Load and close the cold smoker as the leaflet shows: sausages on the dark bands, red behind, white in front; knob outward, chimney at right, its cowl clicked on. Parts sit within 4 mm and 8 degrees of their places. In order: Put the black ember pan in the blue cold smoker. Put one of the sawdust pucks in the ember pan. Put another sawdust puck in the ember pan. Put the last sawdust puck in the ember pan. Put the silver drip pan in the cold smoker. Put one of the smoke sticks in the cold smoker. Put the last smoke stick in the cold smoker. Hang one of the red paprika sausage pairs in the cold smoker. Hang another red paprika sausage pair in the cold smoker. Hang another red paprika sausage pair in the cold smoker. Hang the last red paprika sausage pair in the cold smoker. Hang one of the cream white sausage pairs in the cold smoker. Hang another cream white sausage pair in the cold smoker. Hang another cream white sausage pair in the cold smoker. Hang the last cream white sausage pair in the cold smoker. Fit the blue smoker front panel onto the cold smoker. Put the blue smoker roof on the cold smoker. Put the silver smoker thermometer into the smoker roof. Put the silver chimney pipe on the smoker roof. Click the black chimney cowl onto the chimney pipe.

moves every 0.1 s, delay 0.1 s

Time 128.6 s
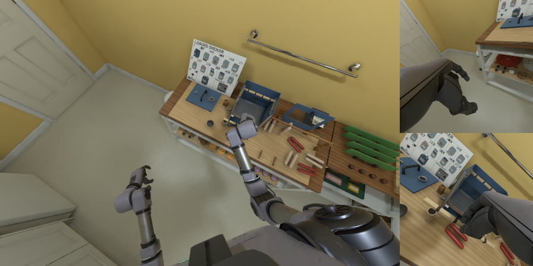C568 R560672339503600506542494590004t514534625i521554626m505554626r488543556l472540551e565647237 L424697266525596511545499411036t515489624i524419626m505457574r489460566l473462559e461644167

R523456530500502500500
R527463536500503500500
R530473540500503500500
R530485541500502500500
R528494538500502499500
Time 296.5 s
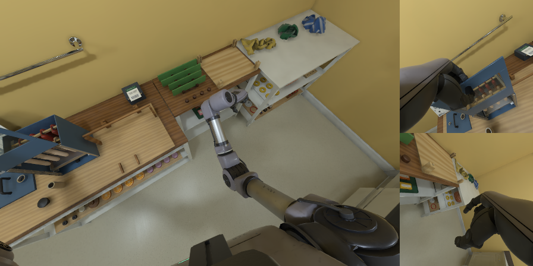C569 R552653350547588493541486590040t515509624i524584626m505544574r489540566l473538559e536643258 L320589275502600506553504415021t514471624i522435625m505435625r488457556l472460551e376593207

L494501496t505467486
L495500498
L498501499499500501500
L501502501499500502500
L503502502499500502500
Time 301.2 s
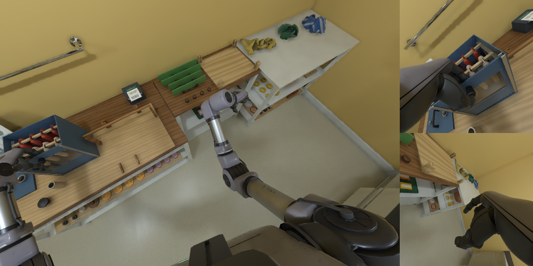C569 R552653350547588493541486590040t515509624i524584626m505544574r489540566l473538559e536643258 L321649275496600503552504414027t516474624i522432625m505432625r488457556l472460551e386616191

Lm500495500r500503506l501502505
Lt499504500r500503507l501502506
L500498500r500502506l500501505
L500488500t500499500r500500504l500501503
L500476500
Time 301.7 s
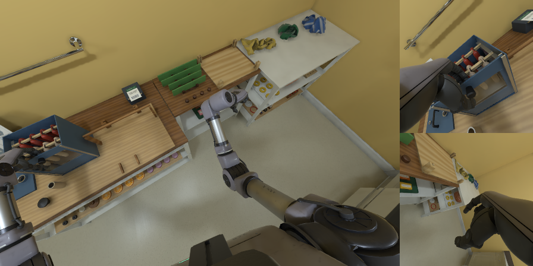C569 R552653350547588493541486590040t515509624i524584626m505544574r489540566l473538559e536643258 L321647275496600503552504414038t515480624i523427625m505427625r489460565l473462558e385615191

L501467498l500500501
L502464495r500500501l500500501
L503469495
L503478496
L502488498
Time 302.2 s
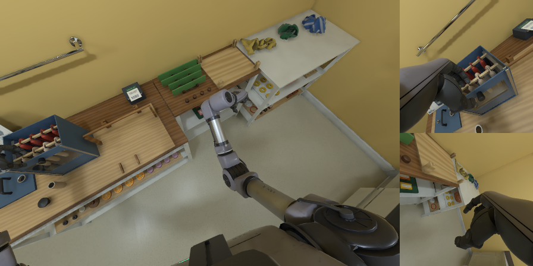C569 R552653350547588493541486590040t515509624i524584626m505544574r489540566l473538559e536643258 L322631274496600503552504414037t515479624i523427625m505427625r489460566l473462559e381608187

hold
hold
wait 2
B500501500
B499504499
B497509497
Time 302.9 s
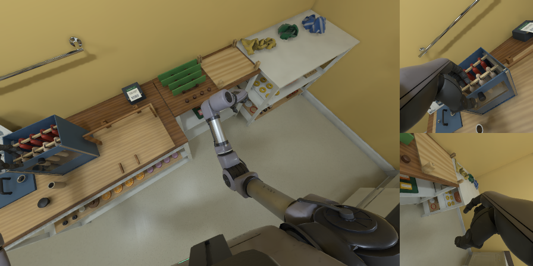C569 R552653349547588493541486590040t515509624i524584626m505544574r489540566l473538559e536643257 L322630273496600503551504414037t515479624i523427625m505427625r489460566l473462559e380607187

B495515495
B493521493
B491528490
B489534488
L499499499 B488539486
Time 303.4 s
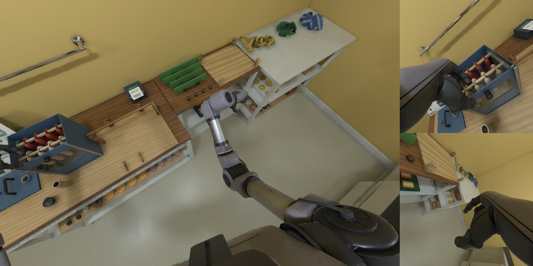C569 R550653349547588493541486590040t515509624i524584626m505544574r489540566l473538559e536642258 L321630273496600502551504414037t515479624i523427625m505427625r489460566l473462559e380607187

B486543485
B484549483
B483554481
B482559479
B481562478
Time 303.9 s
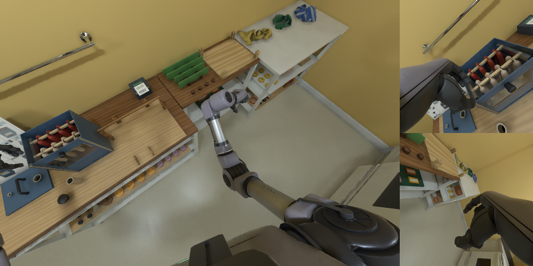C569 R549653345547588492542486590040t515509624i524584626m505544574r489540566l473538559e533643254 L319631272496600502551504414037t515479624i523427625m505427625r489460566l473462559e376607184

B480564478
B479566477
B479569476
B479569476
B478571475
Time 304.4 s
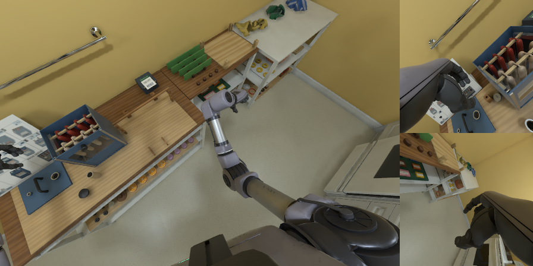C568 R552648348547588492543486589040t515509624i524584626m505544574r489540566l473538559e534638256 L321625277496600503549504413037t515479624i523427625m505427625r489460566l473462559e376602189

B478570475
B479570475
B479569476
B479569476
B479567477
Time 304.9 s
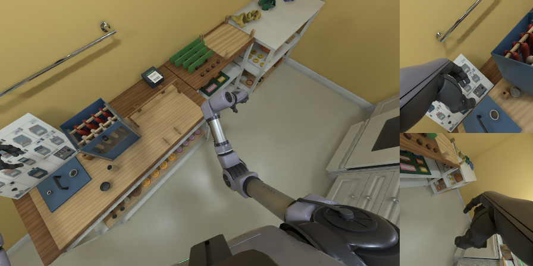C568 R549654340547588492542486590040t515509624i524584626m505544574r489540566l473538559e533643248 L319630266496600502551504414037t515479624i523427625m505427625r489460566l473462559e376607179

B480564478
B481559479
B482556480
B484552482
B486547484
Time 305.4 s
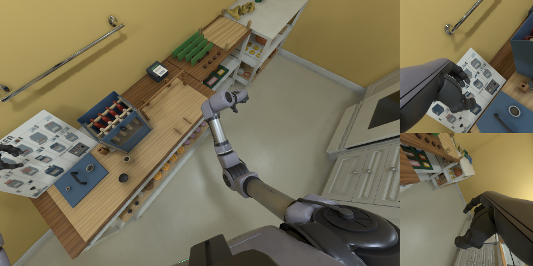C569 R549654343547588492542486590040t515509624i524584626m505544574r489540566l473538559e533643252 L319631270496600502550504414037t515479624i523427625m505427625r489460566l473462559e376608183

B487541485
B488537486
B490531489
B492525491
B494519493
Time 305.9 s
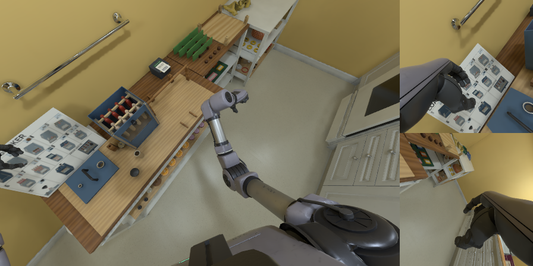C569 R551652350547588493541486590040t515509624i524584626m505544574r489540566l473538559e535642258 L321629275496600502551504414037t515479624i523427625m505427625r489460566l473462559e379606188

B496513496
B498506498
hold
hold
hold
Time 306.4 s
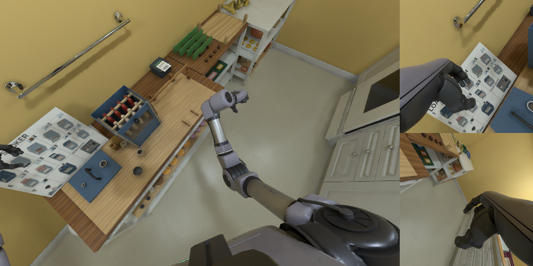C568 R550652354547588493540485591040t515509624i524584626m505544574r489540566l473538559e536642262 L322629276496600503552504415037t515479624i523427625m505427625r489460566l473462559e380606190

hold
L504507498500506500500t500499500i500502500m500502500
L508516496500512500500t500496500i500505500m500505500
L511524494500517500500m500505500
L514529494501521499500t500497500i500504500
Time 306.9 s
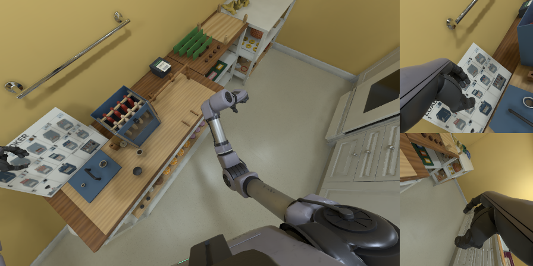C568 R550652354547588493540486591040t515509624i524584626m505544574r489540566l473538559e535642262 L324635274496600503539504408030t515476624i522431625m505432625r489460566l473462559e379605184

L515531493501523499500t500498500
L515531493501523499500t501490498i500505499m500505498r500500498l500500498
L515530493501522499500t500499500i500500501m500501500r500501500l500500501
L515530493501522499500t500497500i500502500m500502500r500501500l500499500
L515530493500522500500t499504501i500498500m500497501r500500501l500500501
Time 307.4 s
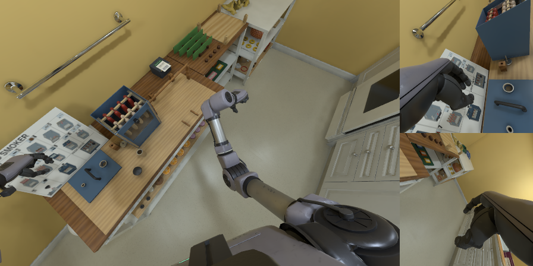C568 R550652354547588493540486591040t515509624i524584626m505544574r489540566l473538559e535642262 L333652271499600505497505400022t516471624i522434626m505435625r489460566l473462560e380606180

L515530494500522500500
L515531494500523499500
L515530493500523499500
L515529494500522500500
L513527494500520500500
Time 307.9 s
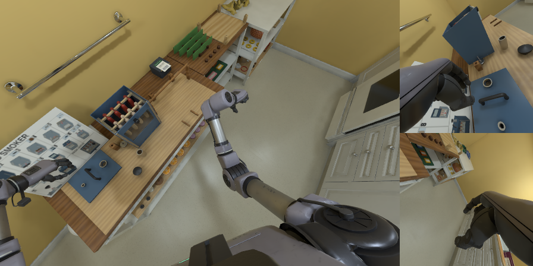C568 R550652354547588493540486591040t515509624i524584626m505544574r489540566l473538559e535642262 L340667267502600505461506408026t515473624i522433625m505432625r489460566l473462560e383612186

L510520496500515499500
L506512497500510500500
L503506498500505500500
hold
hold
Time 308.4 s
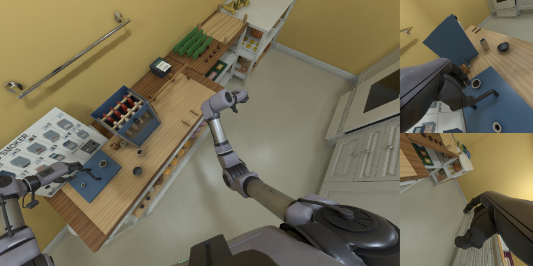C568 R550652354547588493540486591040t515509624i524584626m505544574r489540566l473538559e535642262 L344675266503600506443507418026t515473624i522433625m505432625r489460566l473462560e386616193

L499500500
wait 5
L501500500
hold
hold
hold
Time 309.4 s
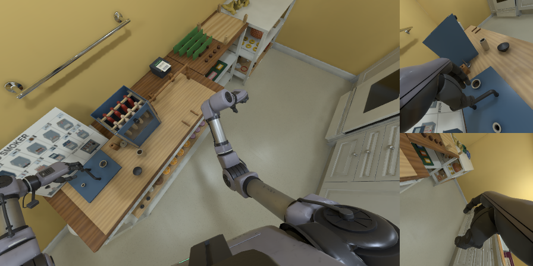C568 R550652354547588493540486591040t515509624i524584626m505544574r489540566l473538559e535642262 L344675266503600505443506418026t515473624i522433625m505432625r489460566l473462560e386616193

L501513501
L501527501
L502533502
L501532502t500499500i500501500m500502500
L500528502
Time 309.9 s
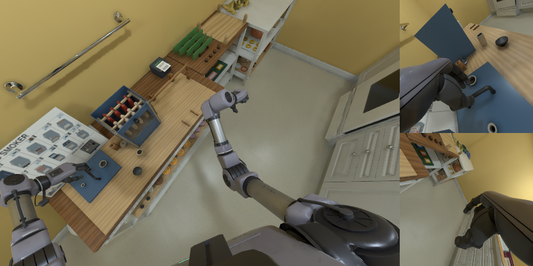C568 R550652354547588493540486591040t515509624i524584626m505544574r489540566l473538559e535642262 L344686266504600506443507418026t515473624i522433625m505432625r489460566l473462560e388619198

L501523501t501490498i500504499m500504498r500500499l500500499
L501513501t500500501i500501500m500501500r500499500l500500499
L500504500t500499501i500502501m500502501r500500501l500500501
Lt501491498i500505499m500505499r500500499l500500499
Lt502476491i499513496m500512495r500500497l500500497
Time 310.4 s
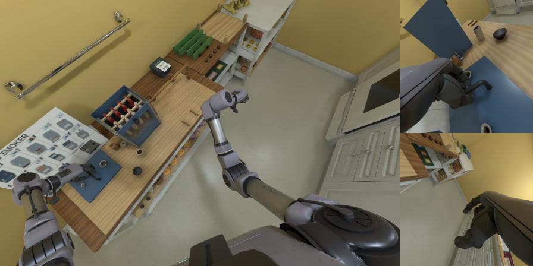C568 R550652354547588493540486591040t515509624i524584626m505544574r489540566l473538559e535642262 L345693267503600506443506418019t515470624i522436626m505436625r489460566l473462560e390620206

Lt500501500i500501500m500501500r500501500l500500501
Li500497501m500498501r500500501l500500502
Lt501491498i500503499m500504499r500499500l500500501
Lt503474490i499512496m500512495r500500497l500500497
Lt504466483i499517493m500516492r500500497
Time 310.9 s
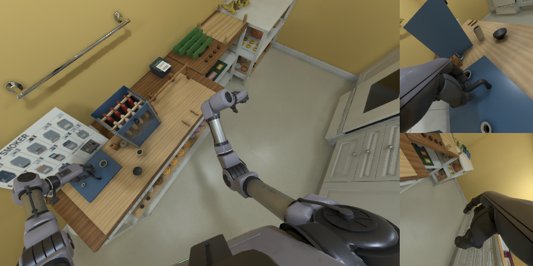C568 R550652354547588493540486591040t515509624i524584626m505544574r489540566l473538559e535642262 L345694267503600505443506418007t515462623i522441624m505441624r489459564l473462558e390620205

Lt504469484r500500497
Lt505469483i499517493m500517492r500500497l500500498
Lr500500497l500500498
Lr500499497l500500498
L500494501r500499497l500499498
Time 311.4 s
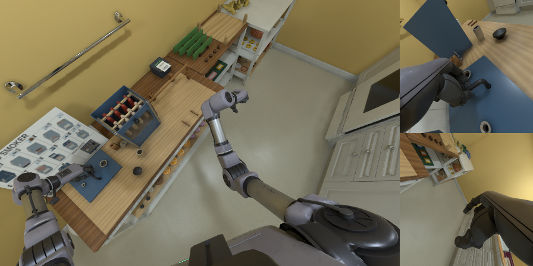C568 R550652354547588493540486591040t515509624i524584626m505544574r489540566l473538559e535642262 L345694267503600505443506418005t515462623i522441624m505441624r488459559l473463555e390620206

L500488500
L498481500r500499498l500499498
L498474500
L499464501
L499456500t504469484r500499499l500499499
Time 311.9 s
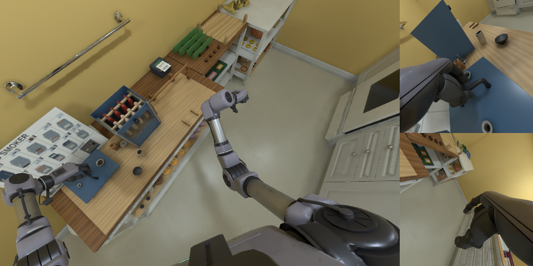C568 R550652354547588493540486591040t515509624i524584626m505544574r489540566l473538559e535642262 L345682267503600505443506418005t516461623i522441624m505441624r488458556l473461552e388619197

L499450500500500500500
L499446500
L499441500
L499439501
L501440503
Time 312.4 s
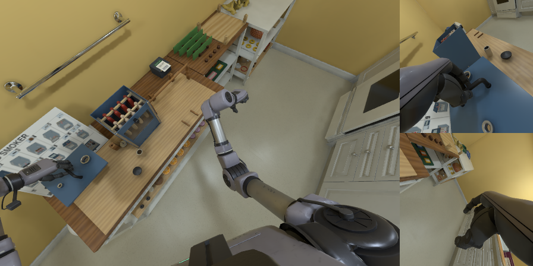C568 R550652354547588493540486591040t515509624i524584626m505544574r489540566l473538559e535642262 L345657267503600505443506418005t516462623i522441624m505441624r488457555l472460552e382610188

L504441507
L510443514
L514449522
L520458529
L523468533
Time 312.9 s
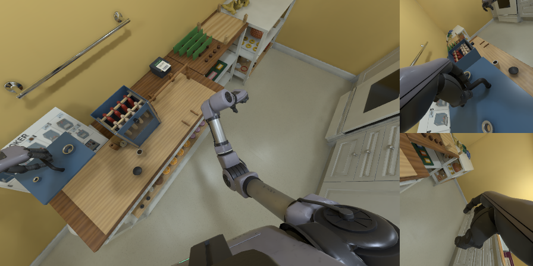C568 R550652354547588493540486591040t515509624i524584626m505544574r489540566l473538559e535642262 L351626276503600505443506418005t516462623i522441624m505441624r488457555l472460552e377601191

L526479536
L527486538
L527492539
L527495539
L528498539
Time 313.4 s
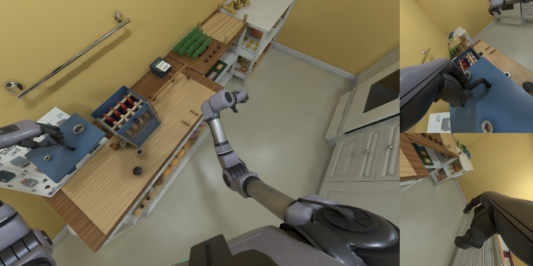C568 R550652354548588493540485591040t515509624i524584626m505544574r489540566l473538559e535642262 L365620296503600505443506418005t516462623i522441624m505441624r488457555l472460552e386610215

L528499538
L528499538
L527498539
L527498539
L528498539
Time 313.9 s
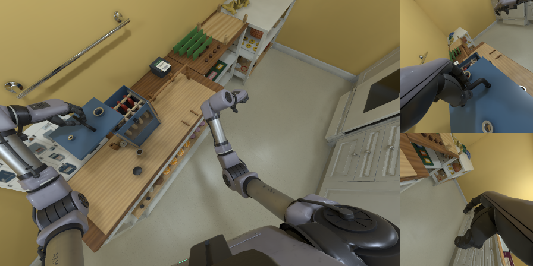C568 R550652354548588493540485591040t515509624i524584626m505544574r489540566l473538559e535642262 L380620316503600505443506418005t516462623i522441624m505441624r488457555l472460552e401613238

L528498539500500500500
L527498539
L526498537
L524499533
L519503526
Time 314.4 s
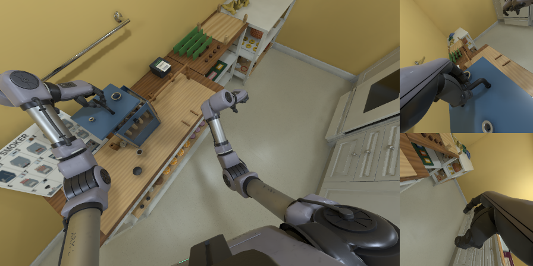C568 R550652354548588493540486591040t515509624i524584626m505544574r489540566l473538559e535642262 L394620336504600505443506418005t516462623i522441624m505441624r488457555l472460552e416608256

L512507519
L506512511
L503513505
L501509501
hold
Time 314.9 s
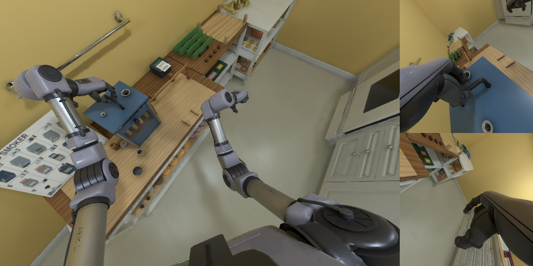C568 R550652353547588493540486591040t515509624i524584626m505544574r489540566l473538559e535642262 L398626342504600505443506418005t516462623i522441624m505441624r488457555l472460552e420608258

L500498501
hold
hold
hold
Lt504470485m500517491l500499499
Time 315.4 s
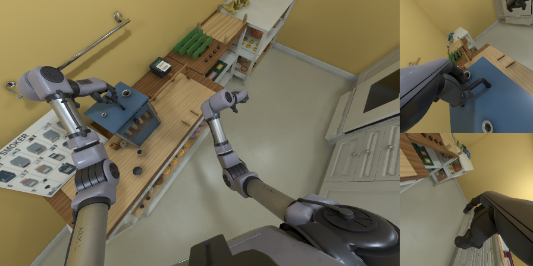C568 R550652354547588493540486591040t515509624i524584626m505544574r489540566l473538559e535642262 L398626342504600505443506418005t516462623i522441624m505442624r488457555l472460552e420608258

hold
hold
L498501501500502499500
L498504502500504498500
L498505503500504498500
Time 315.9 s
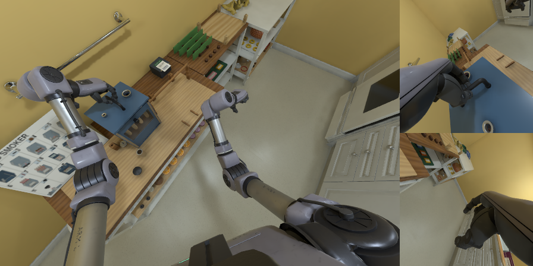C568 R550652354547588493540486591040t515509624i524584626m505544574r489540566l473538559e535642262 L398627342505600505442507419006t516462623i522441624m505442624r488457555l472459551e420608258

L498506503500503499500
L498506500500502500500
L499504498500501500500
L501502496
L501500495
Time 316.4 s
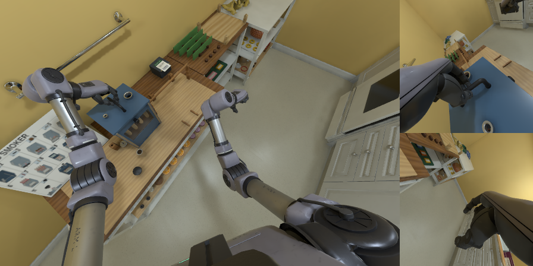C568 R550652354547588493540486591040t515509624i524584626m505544574r489540566l473538559e535642262 L398631342506600504439507421006t516462623i522441624m505442624r488457555l472459551e419607258

L500500496501500500500
L500500498502500500500
L500501499502500501500
L500502499502500501500
L500502501
